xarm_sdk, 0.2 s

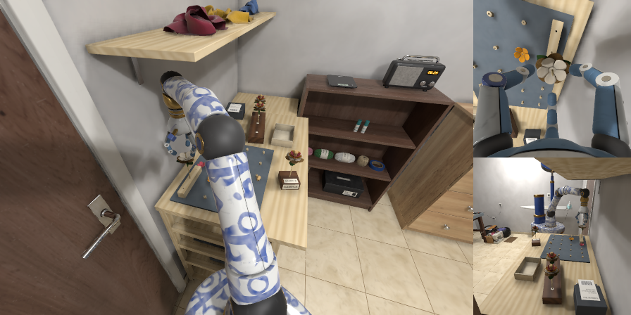R 592 -113 1047, 1 3 -100, 95 30 2, 62, tips 0 -39 147, 34 20 146, -34 19 147. Base. Camera 7 98 1504, 60 -48 -65, -62 -78 0
arm.set_servo_cartesian([592.3, -112.6, 1046.7, 178.9, -1.3, 107.5])
arm.set_gripper_position(373)
arm.move_thumb(0.0, -39.5, 146.6)
arm.move_index(33.9, 19.6, 146.3)
arm.move_middle(-33.8, 19.5, 146.6)
base.move(0.0, 0.0, 0.0)

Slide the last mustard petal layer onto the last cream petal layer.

arm.set_servo_cartesian([571.6, -135.6, 1081.5, 178.6, -0.8, 107.5])
arm.set_gripper_position(382)
arm.move_thumb(0.0, -40.2, 146.6)
arm.move_index(34.5, 20.2, 146.3)
arm.move_middle(-33.9, 19.3, 146.6)
base.move(0.0, -0.1, 0.0)
